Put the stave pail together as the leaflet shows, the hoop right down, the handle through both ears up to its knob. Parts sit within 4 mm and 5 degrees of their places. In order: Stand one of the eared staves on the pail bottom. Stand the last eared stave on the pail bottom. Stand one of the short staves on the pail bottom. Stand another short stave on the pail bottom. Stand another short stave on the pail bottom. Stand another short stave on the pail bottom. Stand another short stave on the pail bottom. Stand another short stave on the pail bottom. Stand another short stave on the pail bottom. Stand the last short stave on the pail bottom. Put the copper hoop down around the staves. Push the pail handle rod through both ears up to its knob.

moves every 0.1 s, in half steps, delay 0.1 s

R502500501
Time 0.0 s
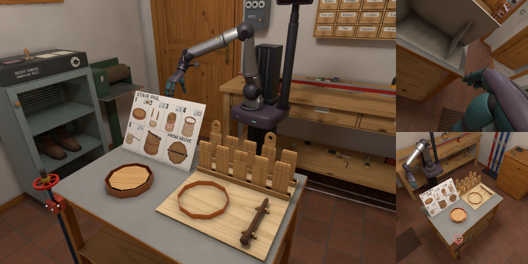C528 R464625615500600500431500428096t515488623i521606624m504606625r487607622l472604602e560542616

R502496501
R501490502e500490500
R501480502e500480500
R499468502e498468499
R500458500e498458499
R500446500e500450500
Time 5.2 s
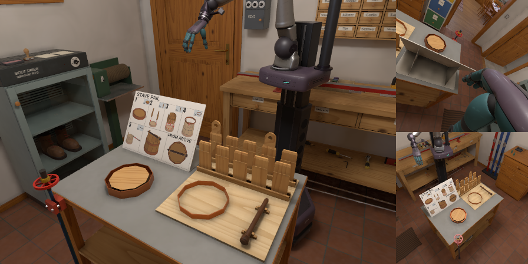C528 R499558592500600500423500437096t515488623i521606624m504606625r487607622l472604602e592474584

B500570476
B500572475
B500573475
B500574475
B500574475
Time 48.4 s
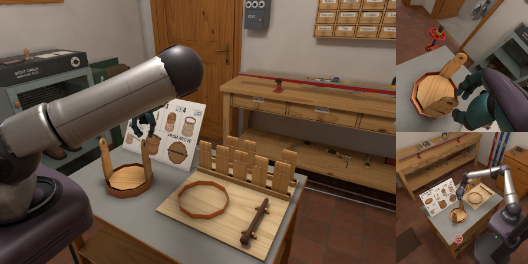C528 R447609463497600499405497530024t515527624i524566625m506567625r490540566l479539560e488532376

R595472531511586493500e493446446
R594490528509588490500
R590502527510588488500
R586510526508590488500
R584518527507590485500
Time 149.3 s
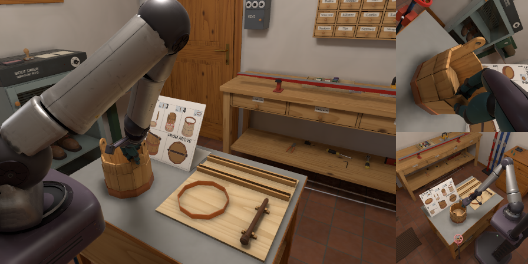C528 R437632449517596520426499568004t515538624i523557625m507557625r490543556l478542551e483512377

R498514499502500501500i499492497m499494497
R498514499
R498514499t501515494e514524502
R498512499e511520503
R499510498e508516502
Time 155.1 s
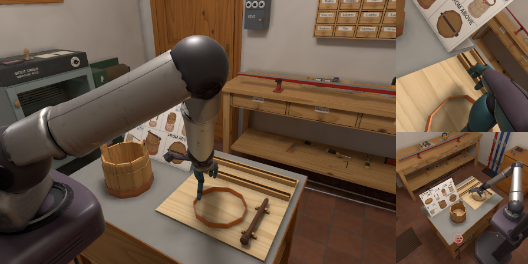C528 R497649433500600500512500599096t515466610i521627609m504626612r486614613l469598603e498526353

Rt500499498r501509495l501514487
R499496498500498500500t500504503i500495504m500495504r501496504l503500500
R507480492500488500500t500504504
R517462484500476500500t500504504i500495504m500495504
R533454472502458501500i500501500m500501500r500498501e495476463
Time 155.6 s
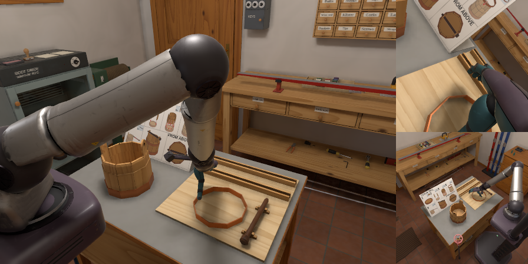C528 R498647433500600500508500600096t515467610i521625611m504625612r488625610l471620589e498525352

R547460462502444501500t500503501i499499501m500499500e500490458
R558482455502434501500t500500501m500499501e510516459
R562504454500432500500t500502502i500497502e518538468
R553530457500440500500t500508504i500495502m500497501e524558482
R541542467500452500500t500500499i500499500m500499500e525564495
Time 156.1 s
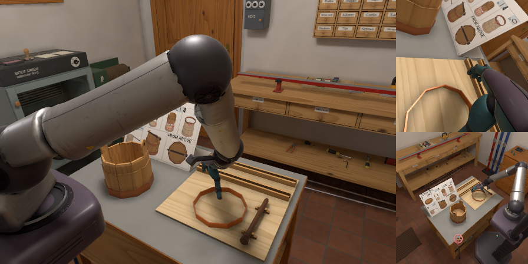C528 R507643426500600500469500595096t515470613i521623613m504624613r488624610l471620590e498525345

R523538478500468500500t500498499i500501500
Rt500496498m500501500
Ri500501500
hold
hold
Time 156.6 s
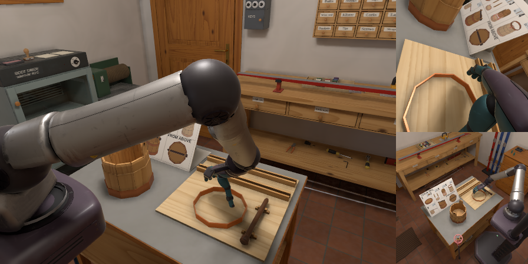C528 R512648422500600501453500588096t515470612i521623613m504624613r488624610l471620590e501533344

hold
R498520501
R498540501
R498560501
R498566501
R498568499
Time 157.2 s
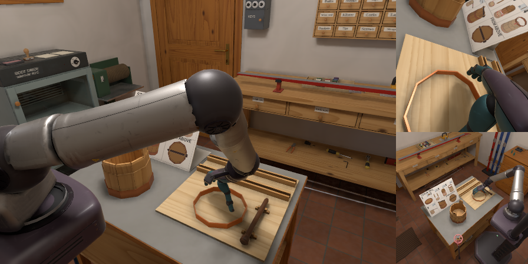C528 R512655422500600500453500588096t515470612i521623613m504624613r488624610l471620590e502537345

R498562499t500496497i500507494m500507495r500507494l499505494
R498544499t500494495
R498524499t500495495l499504495
Rm500503498
Rt500496496m499504498
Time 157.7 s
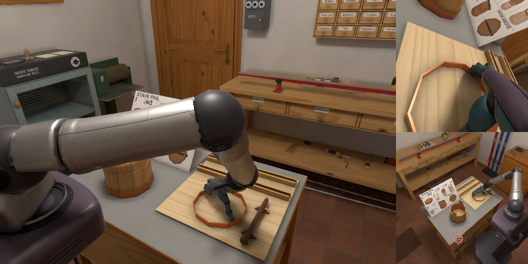C528 R512664423500600501453499588096t515467609i521628608m504628610r488631604l470624585e504546346

Ri500503498m499504498
Rt500495496m499505498
Ri500504497m499505497
Rt500494495m499506497
Rt498494495
Rt498493494i501505496m499507497
Rt498492494
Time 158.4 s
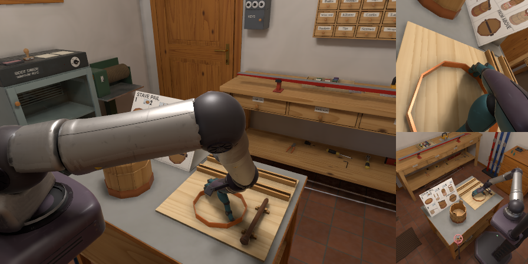C528 R512664423500600501453499588096t515467608i521628608m504628609r488631604l470624585e504547346

Rt498492493m499508497
R498500499
R494480500498498499500t497491492i501506496m498509496r499499500
R486454506t500490491
R463418520m499509496
R436390533500502500500t499489490i500506496m499509496r500501500
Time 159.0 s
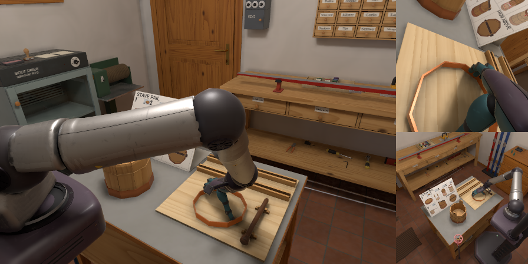C528 R511662423500600500453500588096t513467609i521628608m503629609r487630604l470624585e504544346

R409376544500504500500t500497497i500499501m501499501
R393372551500508500500t501500500i499497502m501494502
R381372554500512500500t502501501i500496503
R377376555499516502500m500497501
R371380553499516502500i500499501
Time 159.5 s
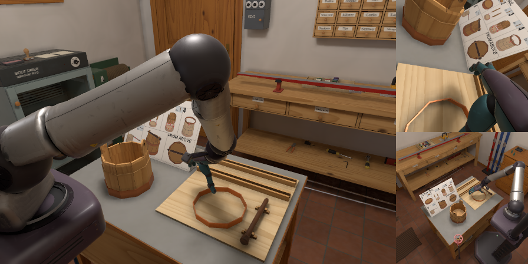C528 R495639432501600500456500590096t515463605i521631606m504632607r487631604l470624585e497522350

R367386554499518502500
R360394554500518500500
R354402554500520500500
R349414557500520500500
R344426559500518500500
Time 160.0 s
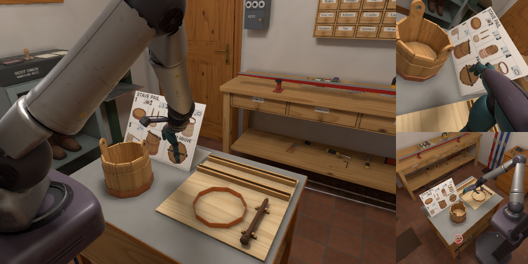C528 R469617443500600500468500595096t515463606i521630607m504631608r487631604l470624585e480500359

R339444562500516500500
R336462565500514500500
R338488566502512501500
R351512564502508501500
R380532551
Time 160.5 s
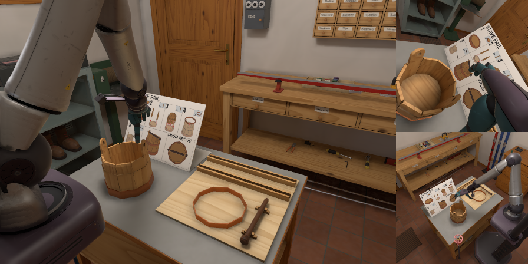C528 R438607457500600499479501598096t515463606i521630607m504631608r487631604l470624585e454487375

R414544537
R451536518
R477520508
hold
hold
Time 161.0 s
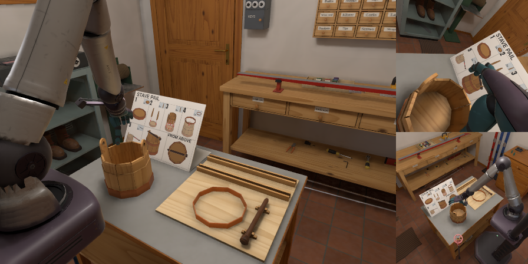C528 R422613465500600500481500598096t515463606i521630607m504631608r487631604l470624585e444490388

R499500498
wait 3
R503498497
R504498495
hold
hold
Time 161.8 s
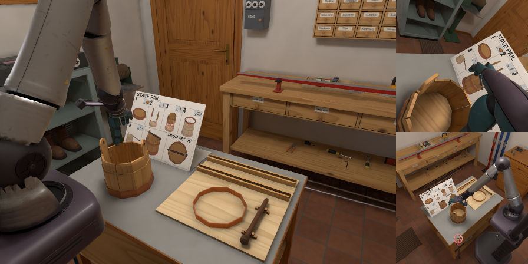C528 R421613465500600500480500598096t515463606i521630607m504631608r487631604l470624585e444490389

hold
R522480488500502500500t500504505i500494505m500495505r500495505l501496505
R546466478500504500500t500505505
R585466461500506500500t500504504i500495504m500495504r500494505
R617480445500508500500t500503502i500499501m500499500
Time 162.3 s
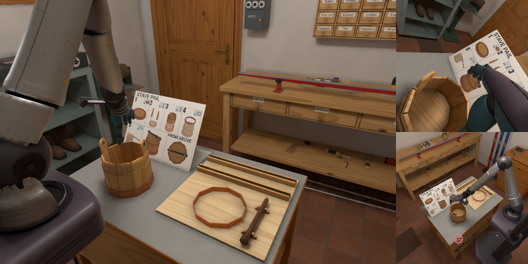C528 R425611463500600500481500598096t515467610i521625612m504626612r487627609l471620589e445489386

R641506434500510500500t500509505i500495503m500496501
R651528431500512500500t500502501i500499500m500499500
R651546429500514500500t500505503i500495503m500497502
R649558428500516500500t500496498i500502499m500500501
R649564428502518501500t500501501i500499501
